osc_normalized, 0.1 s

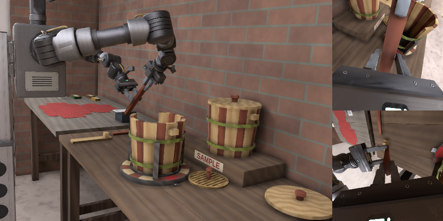R 521 -34 1115, -22 61 -76, 27 -71 -65, 14. L 500 31 1046, 29 -76 -59, -94 -35 -1, 41. Base. Camera -69 -1456 1311, 44 88 -20, 90 -44 6

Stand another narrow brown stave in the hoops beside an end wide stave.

[0.000, 0.000, 0.000, 0.000, 0.000, 0.000, 1.00, 0.000, 0.000, 0.000, 0.000, 0.000, 0.000, -0.12, 0.000, 0.000, 0.000]
